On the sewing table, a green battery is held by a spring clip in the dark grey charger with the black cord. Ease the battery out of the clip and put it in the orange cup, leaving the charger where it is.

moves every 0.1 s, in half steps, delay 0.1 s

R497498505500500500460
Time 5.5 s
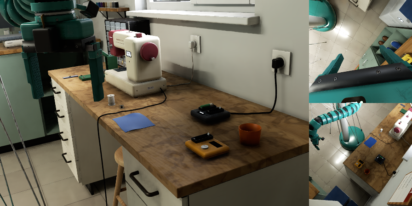C517 R462537396500600500595500469110e441473447

R512502510498502498460
R535508523495506497460
R563516540491508496500
R580522551489510494500
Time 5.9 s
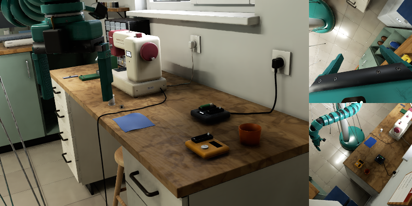C517 R467539399502600498594498467102e444474450

R587526558490512492460e566554570
R588526559492512489460
R586524562492512489469
R585528566492512489500
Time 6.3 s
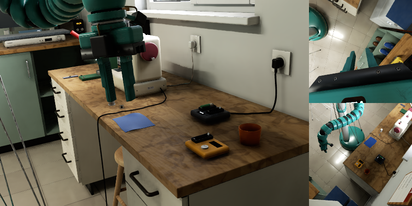C517 R486544410508599491591489459022e457483464

R584526570493512487500
R580526573495512485500
R577528574497510484500
R573530577499510484500
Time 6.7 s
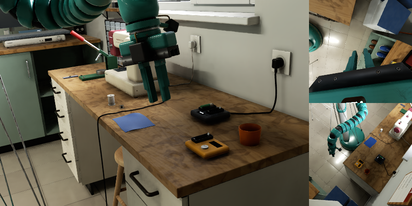C517 R504550424517598486585478452020e465491480

R571530579501512484500
R568528582501512484500
R551520567501510485500
R534510544500506490500
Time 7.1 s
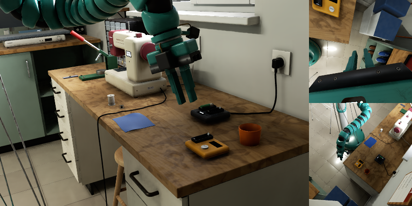C517 R519557441527595485578469445020e470496495

R518506529501504494500
R515506525501502496500
R516508527501502496500e473592477
R514512530501502496500e472586473
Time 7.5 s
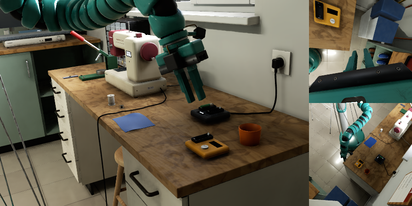C517 R524558447531594484575466443020e470501501

R515518534503500495500e475568479
R522522547505502493500e480556490
R531520559506506489500e481552496
R537524572507506486500e480558492
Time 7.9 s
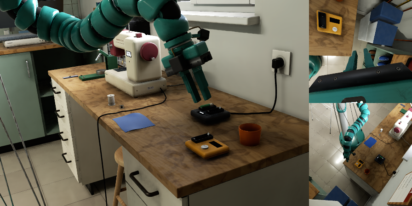C517 R529561454535593485571463440020e465514498

R540528586509506484500e478562490
R540532594511508483500e480566492
R537534603515508483500e489568496
R536530603517508482500e493562507
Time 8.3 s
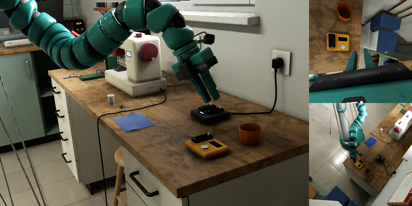C517 R537567473544589488564460434020e460527497

R530530604519506482500
R528528605519506482500
R524526605519506484500
R520528606521506485500
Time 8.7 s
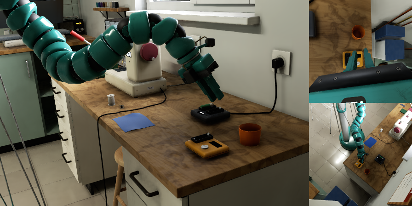C517 R544574495554584496555461426020e458538500

R516526607523506485500
R512526608524504487500
R508526609526504488500
R509524611526504488500
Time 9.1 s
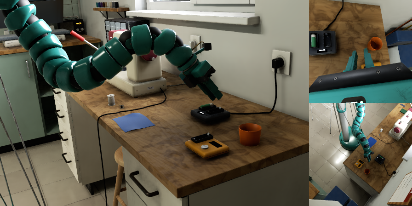C517 R547580518561579507549469418020e456548507

R502526610527502490500
R498526611527502492500
R495522605529502494500
R492524602527500494500
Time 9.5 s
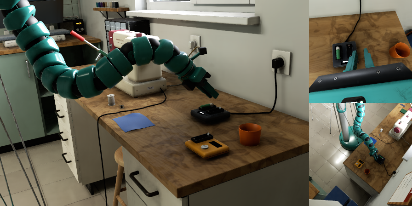C517 R548586541566572520545483412020e455557515

R491522586524500497500
R492514569520500498500
R494506550516500499500
R494506538512500500500
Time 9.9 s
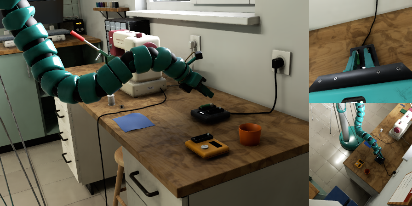C517 R547590558568567531544496410020e453565523

R496504521
R497500507
hold
hold
hold
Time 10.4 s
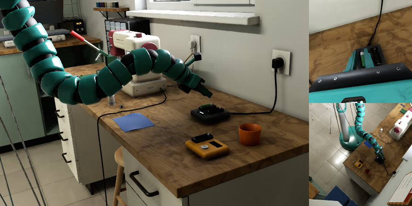C517 R547591562568566533544500410020e452567526

hold
hold
R496496499
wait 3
R498500500
R498504500500498500500
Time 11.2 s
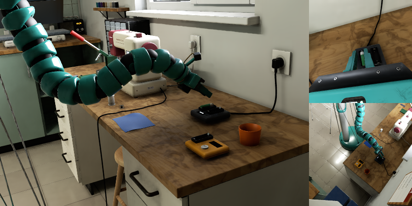C517 R546591562568566533544500410020e452567525

R496508499
R496510499
R496510499
R496510499
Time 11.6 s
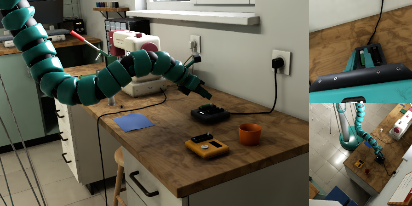C517 R546593562567566534545500411020e452568525

R496510499500498500500
R496510499
R498510498
R496510499
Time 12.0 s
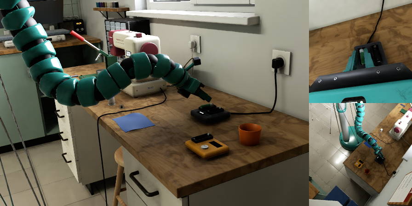C517 R546595562567566535546500411020e451569525

R496510499
R498510498
R498512500
R498510500
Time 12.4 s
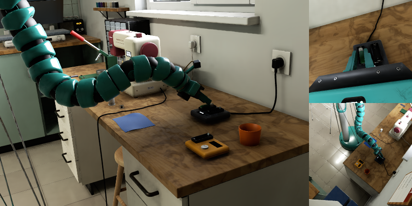C517 R546598561567566535546500411020e450570525

R498510500
R498508500
R498508500
R498510500
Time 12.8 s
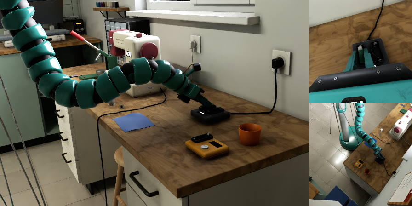C517 R545600562567566535546500411020e450571526

R498498500
hold
hold
hold
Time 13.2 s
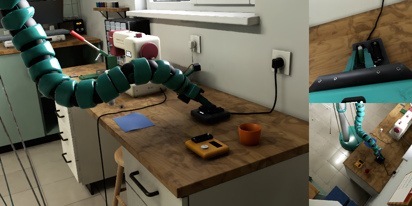C517 R545600562567566535546500411020e450571526

hold
hold
R498498500500500500480
hold
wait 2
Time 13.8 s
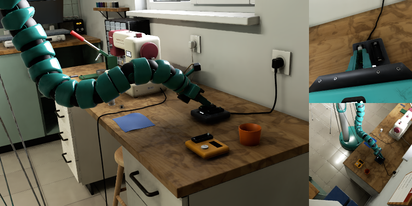C517 R545600562567566535546500411012e450571526

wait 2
R498496500
R498492500
R498486500
R498482500
R498480500
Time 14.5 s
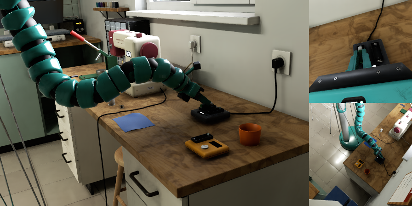C517 R545599562567566534546500411012e450571526

R498478498
R500482498
R500488498
hold
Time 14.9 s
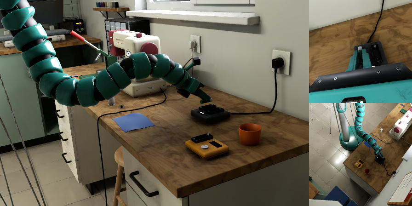C517 R545595562567566535546500411012e451569525

hold
hold
R505488485500506502500
R513478465499512506500
R521474443498518511500
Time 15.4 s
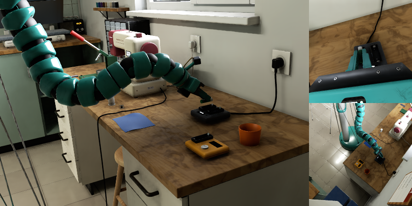C517 R546594561567566534544500410012e451568525

R526476427499524515500
R533478414497528517500
R537484403497532517500
R539486400497534517500
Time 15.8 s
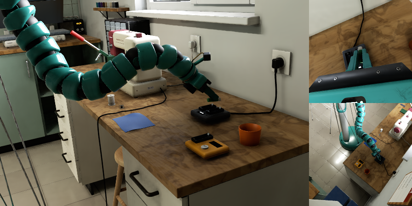C517 R552590546565573522529503404012e458561521

R538492396496534519500
R538492396496534519500
R536498397495534517500
R535500401495532517500e570444520
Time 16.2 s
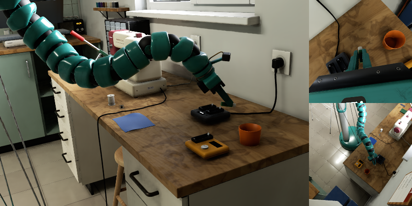C517 R560588524557582507505505400012e469550520

R532502406495532517500e575446517
R527504421497526515500
R520504437496522511500e560438512
R513506452496516509500e549442508
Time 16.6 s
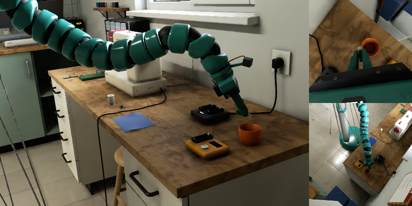C517 R568590504547588495483503401012e484538523

R509504465497512507500e546440505
R506500480e527458501
R499498496498502502500
R498496500498500500500
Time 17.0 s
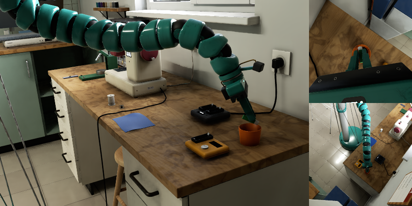C517 R570591496542590490474501403012e491527523

hold
hold
hold
R495508505
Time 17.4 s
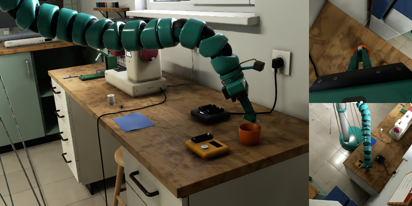C517 R571591496541590489474500403012e492527524

R491520508
R493534507
R496540503
R496542501
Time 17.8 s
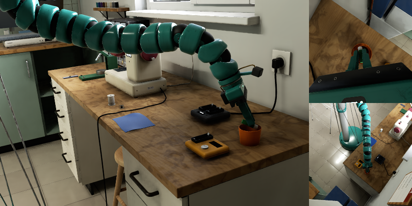C517 R570595497541590489474500403012e491530524

R496536499
R496526499
R496520501
hold
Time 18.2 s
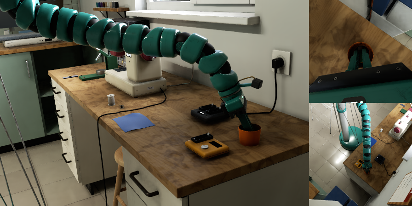C517 R570604497541590489474500403012e492531524

R492502500
hold
hold
R496498501
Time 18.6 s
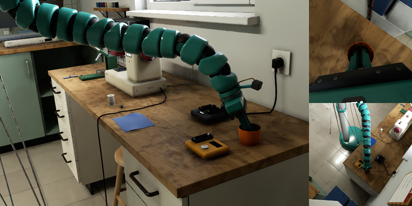C517 R570605497541590489474500403012e493531524

hold
R496498501500500500514
R496498501500500500505
hold
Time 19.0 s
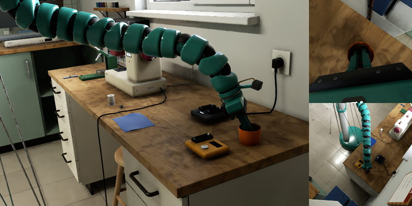C517 R570605497541590489474500403014e493531524

hold
hold
hold
R494490499
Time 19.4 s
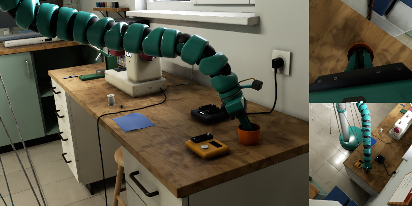C517 R570605497541590489474500403017e493531524

R490476502
R486456503
R485432505e478506502
R476418505
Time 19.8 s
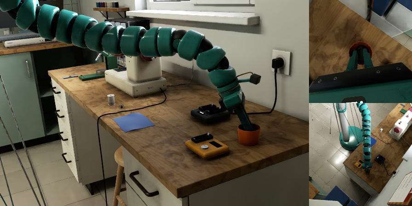C517 R569601497541590489474500403017e490532525

R469414506
R475428505
R489464504
R498488502
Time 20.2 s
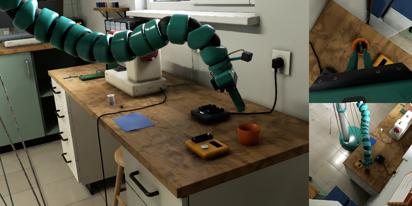C517 R563584499541590488474499403017e483533523

hold
hold
hold
hold
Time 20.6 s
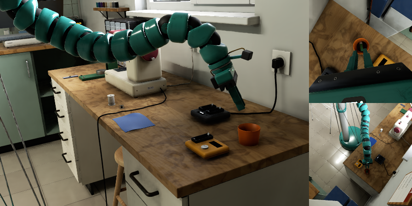C517 R563583499541590489474500403017e483532523

R500496498
hold
hold
hold
hold
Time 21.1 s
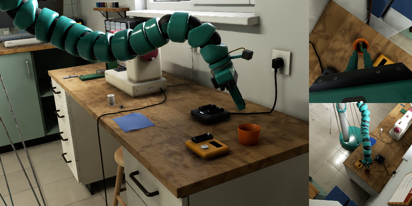C517 R563583499541590489474500403017e484532523

hold
hold
hold
hold
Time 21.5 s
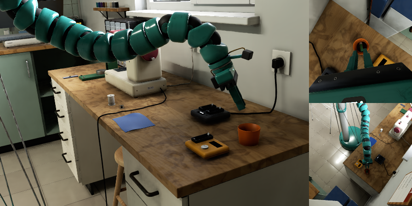C517 R563583499541590489474500403017e484532523

hold
hold
hold
hold
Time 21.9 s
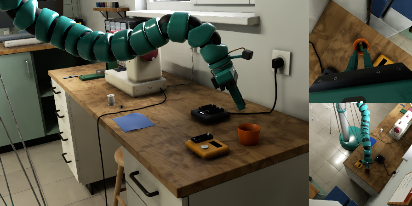C517 R563583499541590489474500403017e484532523

done
